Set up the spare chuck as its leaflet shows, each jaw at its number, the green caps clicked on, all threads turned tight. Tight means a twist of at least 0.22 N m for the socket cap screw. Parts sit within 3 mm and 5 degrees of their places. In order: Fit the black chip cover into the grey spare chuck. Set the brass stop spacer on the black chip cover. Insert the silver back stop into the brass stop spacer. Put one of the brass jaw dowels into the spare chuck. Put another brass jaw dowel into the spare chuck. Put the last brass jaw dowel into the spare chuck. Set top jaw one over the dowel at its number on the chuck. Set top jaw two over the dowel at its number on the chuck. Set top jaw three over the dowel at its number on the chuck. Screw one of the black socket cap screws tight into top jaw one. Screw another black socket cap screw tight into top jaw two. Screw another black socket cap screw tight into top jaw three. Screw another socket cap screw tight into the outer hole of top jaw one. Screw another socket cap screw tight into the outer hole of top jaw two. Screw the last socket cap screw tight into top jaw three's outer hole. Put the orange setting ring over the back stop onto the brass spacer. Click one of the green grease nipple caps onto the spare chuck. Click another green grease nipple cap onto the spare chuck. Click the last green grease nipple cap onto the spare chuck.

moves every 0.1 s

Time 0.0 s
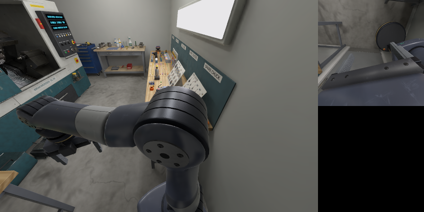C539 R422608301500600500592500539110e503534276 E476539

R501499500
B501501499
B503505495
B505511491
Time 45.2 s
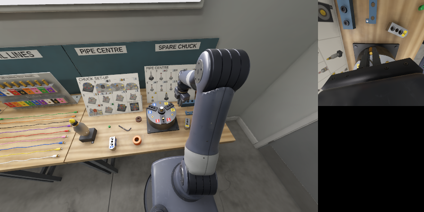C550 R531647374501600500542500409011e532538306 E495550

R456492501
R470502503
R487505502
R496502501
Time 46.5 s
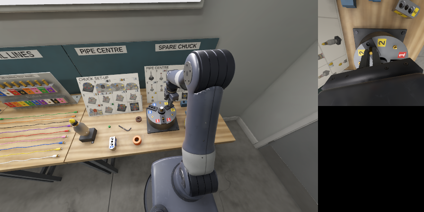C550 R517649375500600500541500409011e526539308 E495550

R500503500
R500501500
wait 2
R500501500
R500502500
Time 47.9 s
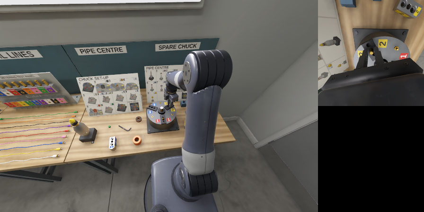C550 R517651375500600500541500409022e526540309 E495550

R501498499
R501491499
R503484499500500500504
R514483499
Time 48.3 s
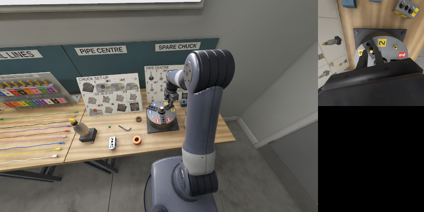C550 R517647375500600500541500409024e526539307 E495550

R527487500
R543494501
R554501502
R559508502
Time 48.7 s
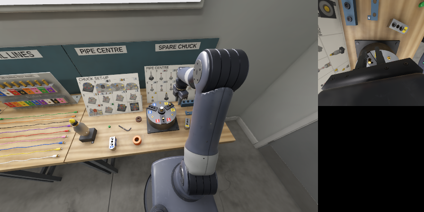C550 R534644376500600500541500409026e533538306 E495550

R558515502
R556523501
R553527501
R551533501
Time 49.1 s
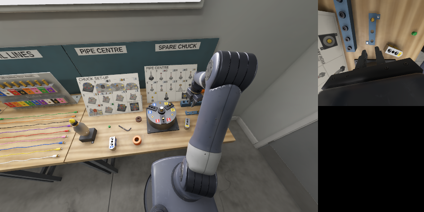C550 R558654377500600499541500409026e544543312 E495550

R546535502
R536533502
R526528501
R513522500
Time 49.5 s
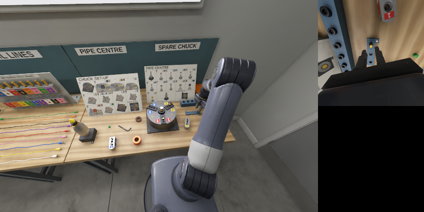C550 R575668378500600499541499409026e553551320 E495550

R503517499
R499511499
R499505499501500500474
hold
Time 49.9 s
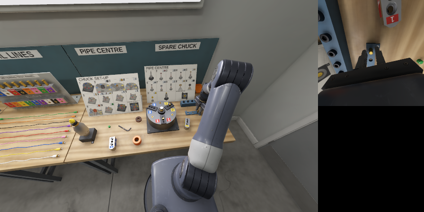C550 R575673378500600500542500409026e555553323 E495550

hold
R500499500
hold
hold
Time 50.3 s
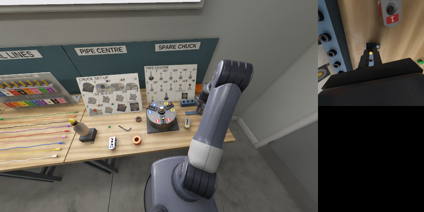C550 R575674378500600500542500409012e555553323 E495550

hold
hold
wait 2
R499490499
R496480499
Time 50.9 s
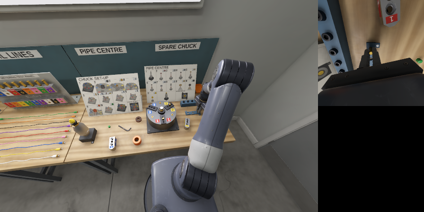C550 R575672378500600500542500409011e554553322 E495550

R484468497
R470461496
R457460495
R449463495
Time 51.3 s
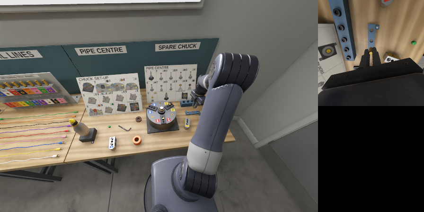C550 R561655376501600501541500409011e546544313 E495550

R444468495
R442473495
R441478495
R440481495
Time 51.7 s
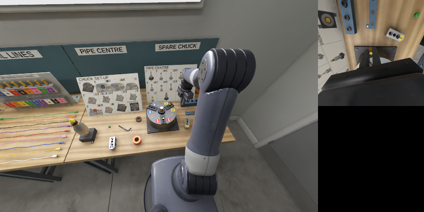C550 R535644375501600500541500409011e535538305 E495550

R438485495
R438490495
R437494496
R438499496
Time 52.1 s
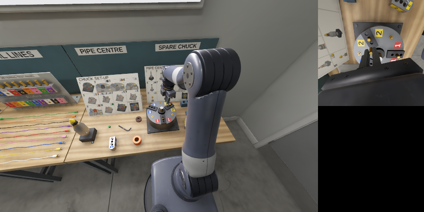C550 R508640373501600500541500409011e525536302 E495550

R439505496
R443510497
R457514498
R473515499
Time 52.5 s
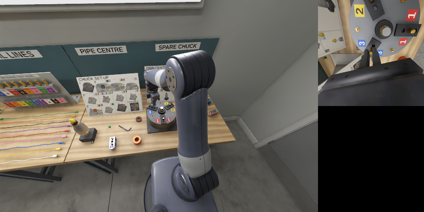C550 R486645371500600500541500409011e515540305 E495550

R489509499
hold
R501499500500500500500
R501499500
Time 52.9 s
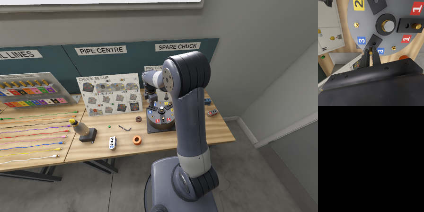C550 R484646372500600500542500409011e513541307 E495550

hold
R501501499
R501502498
R501503498
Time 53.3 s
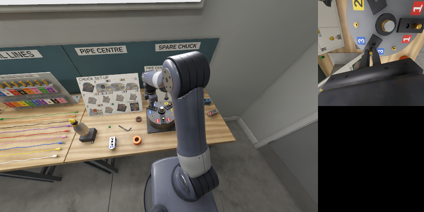C550 R484647371500600500542500409011e513541307 E495550

R501503499
R501503500
R501504500
hold
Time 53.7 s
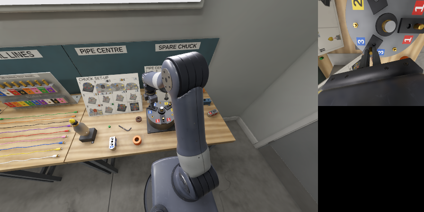C550 R484649371500600500542500409011e513542307 E495550

R500501499
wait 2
R500501499
R501503499
R501503499
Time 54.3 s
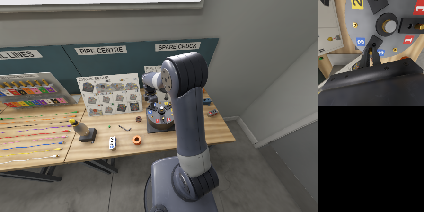C550 R484650371500600500542500409011e512542308 E495550

R500502500
hold
hold
R500500499500500500511
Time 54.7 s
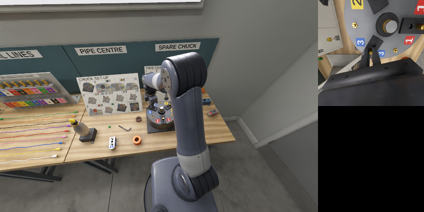C550 R484650371500600500542500409011e512542308 E495550

hold
hold
R501499500
R502497500
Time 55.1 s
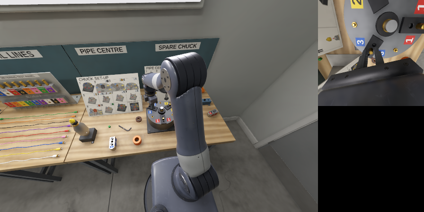C550 R484651371501600500542500409022e512542308 E495550

R502488499500498501500
R505478499500493501528
R519475500500482500500
R535477500500470500500
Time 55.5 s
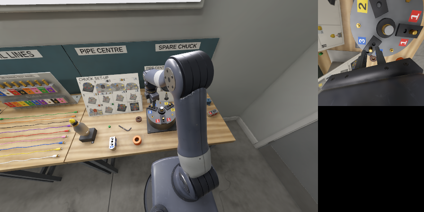C550 R487643371500600500553500415032e515539305 E495550

R550484500500461500500
R559490500500456500500
R563495501500454500500
R563498500500454500500
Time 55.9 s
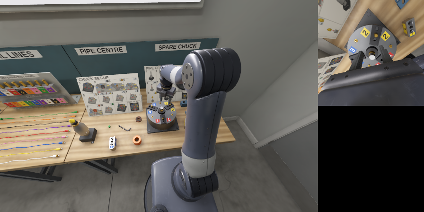C550 R511638372500600500593500463050e525536300 E495550

R564502500500452500500
R564505501500452500500
R564507502500452500500
R564509501500452499500
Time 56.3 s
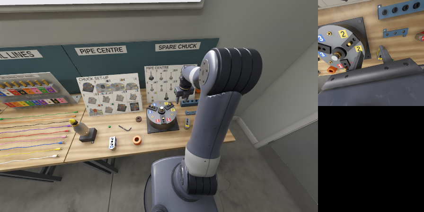C550 R539640372499600500595501533050e535536301 E495550

R561511501501453499500
R561513501501453500500
R562514501500453500500
R561516501500453499500
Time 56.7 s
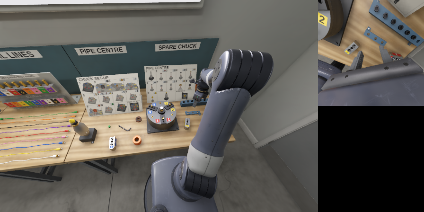C550 R565645373499600500551501586050e545539306 E495550

R561519501501453499500
R559521501501454500500
R555524501500455500500
R550526501500458499500
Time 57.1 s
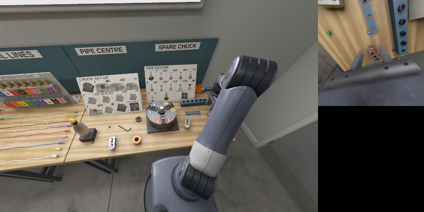C550 R591655373499600500485500599050e559547312 E495550

R536524501501472499500
R521519501501487499500
R509511500
R502503499500499500500
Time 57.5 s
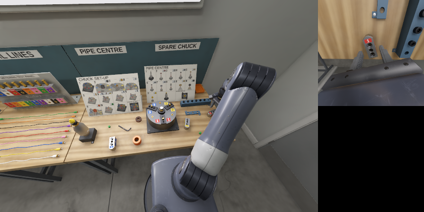C550 R602663373500600500459500591050e566553316 E495550

R500499500
hold
R500501500
R500509499
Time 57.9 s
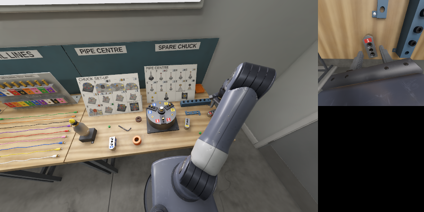C550 R602663374499600500459500591050e566553317 E495550

R500517498500501499500
R500521498
R500519499500501500500
R500513499
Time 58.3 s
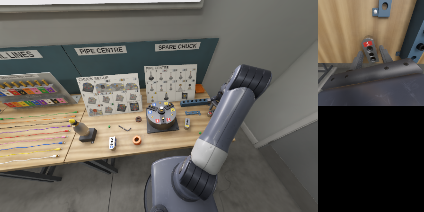C550 R602672373500600500460500591050e568557320 E495550

R500505500501500500460
R499501500501500500460
R500499499500500500460
R500499499500500500461
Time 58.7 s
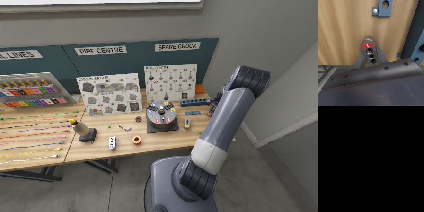C550 R602673373500600500460500592033e568558320 E495550

hold
hold
R499497499
R493488498500503500500
R485476496500507500500
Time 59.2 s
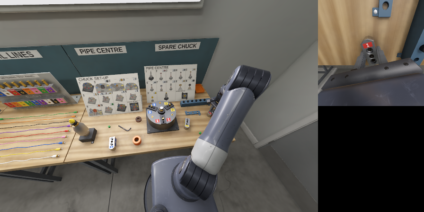C550 R601672373500600500461500592033e567556319 E495550

R469468492500516500500
R454466487500526500500
R444468485500532499500
R442473484500532500500
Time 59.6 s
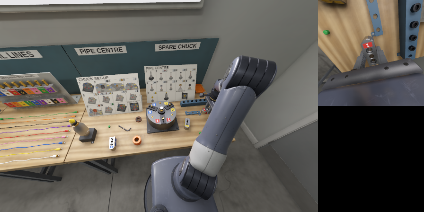C550 R584659369501600500495500600033e555544311 E495550

R440476483500533500500
R439478483500533500500
R440480483500532501500
R439480483500533501500
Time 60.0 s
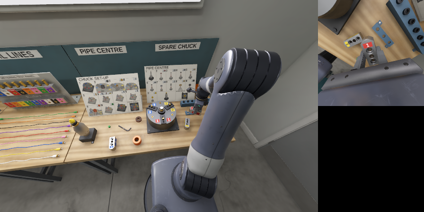C550 R557650362501600501543499590033e541535299 E495550

R440481483499533500500
R439483483499533500500
R437484482500533501500
R439485482500532501500
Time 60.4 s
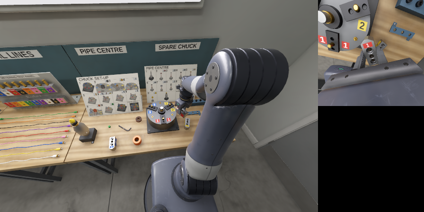C550 R531643354501600500580499559033e532531288 E495550

R439487483500533500500
R444490485500530500500
R455496487500524501500
R471502492500516501500
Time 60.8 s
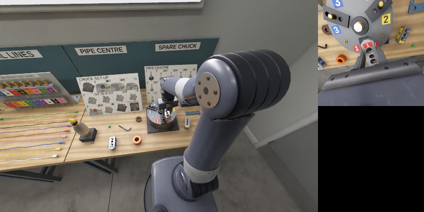C550 R507640348501600500598499519033e527530283 E495550

R486502497500508501500
R496499499500503500500
hold
R501498500
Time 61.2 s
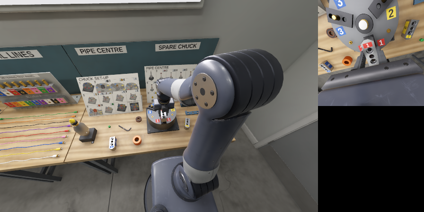C550 R504641347500600500599500512033e525530284 E495550

hold
hold
R501499499
R501501499
R501502499
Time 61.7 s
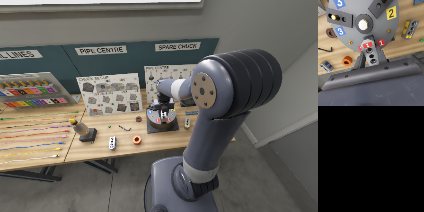C550 R504642347500600500599500512033e525530284 E495550

R501501499
R501502499
R501502500
R500501500
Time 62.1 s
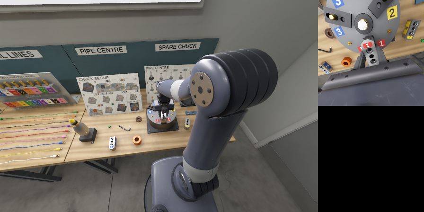C550 R504644347500600500599500512033e525530285 E495550

hold
hold
hold
R501503499
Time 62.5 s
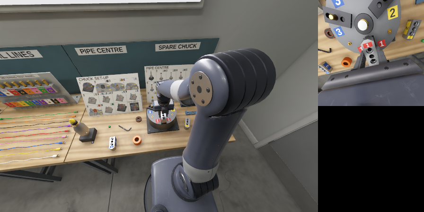C550 R504644347500600500599500512033e525531285 E495550

R501508499
R501507500
R501502500
hold
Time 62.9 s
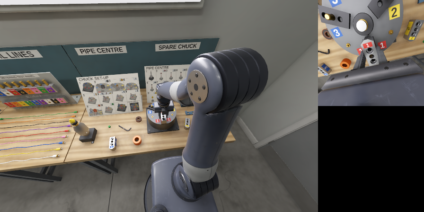C550 R504647347500600500599500512033e524531288 E495550

R501498499
hold
hold
R500500499500500500511
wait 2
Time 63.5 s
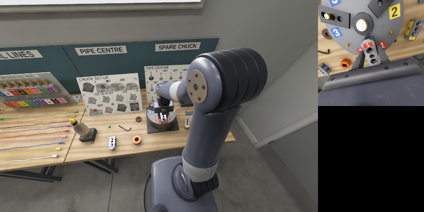C550 R504647347500600500599500512040e524531288 E495550

R501499500
R501498500
R501489500
R503479499500500500506
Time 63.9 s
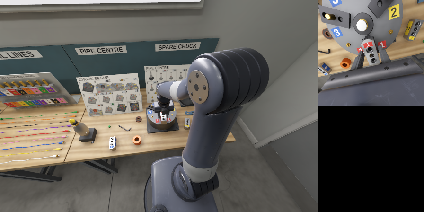C550 R504647347501600500599500512044e524531286 E495550

R514479500500502500500
R528486501500505501500
R545498502500508501500
R556510502500510500500
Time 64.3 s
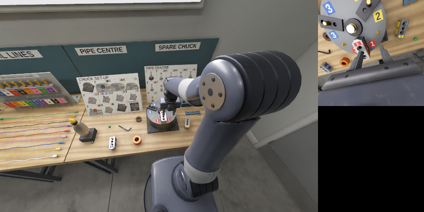C550 R515640347499600500600501505050e529529281 E495550

R559520503500511499500
R557528503500511499500
R553536503500510499500
R546539502500510499500
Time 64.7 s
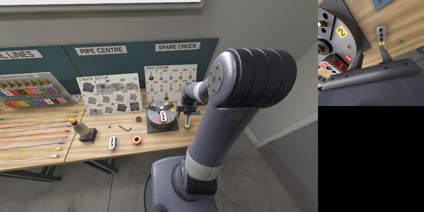C550 R539651349500600500599500489050e535532290 E495550

R531534501500508499500
R518528500500506499500
R507516500
hold
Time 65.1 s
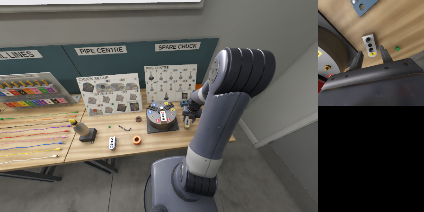C550 R548663349500600499598500480050e539536300 E495550

R500500499501500500500
hold
hold
R500509500500502500500
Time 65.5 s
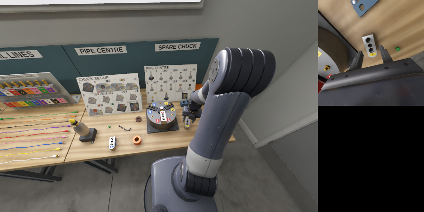C550 R548663349500600500598500480050e539536300 E495550

R500518500500504500500
R500522500
R501519500500501500500
R501512500
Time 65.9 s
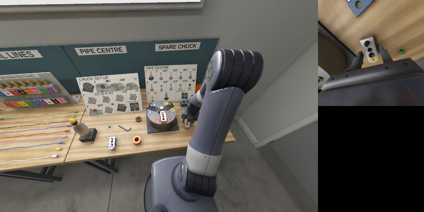C550 R548671349500600500597500477050e540539307 E495550

R500506500500500500460
R500501499500500500460
R500500499500500500460
R500500499500500500464
